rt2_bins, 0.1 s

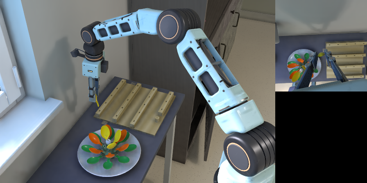R 631 -255 167, 11 -2 -99, 21 -98 4, 29. Base. Camera 81 586 968, 31 -72 -62, -92 -39 0

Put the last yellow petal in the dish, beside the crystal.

0 120 143 128 126 133 141 203 128 128 128
